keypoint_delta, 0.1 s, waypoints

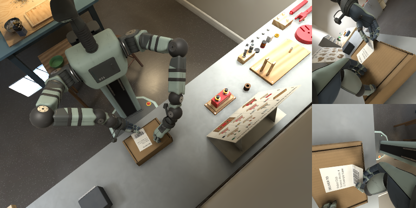R -260 1072 393, 81 55 -19, -43 79 45, 6, tips 13 30 104, 18 48 105, 3 49 105, -10 50 102. L -131 1084 372, 0 100 -2, 82 1 57, 39, tips 13 -14 104, 18 -66 105, 3 -66 105, -11 -66 102. Base. Camera 1170, -13 88 46, 99 15 0

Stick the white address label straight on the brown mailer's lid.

R500500500498504501502497497t500499500i500501500m500501500r500500500 L499504499506499505498501501t499501500i500500500m500497502r500500500 B500500500
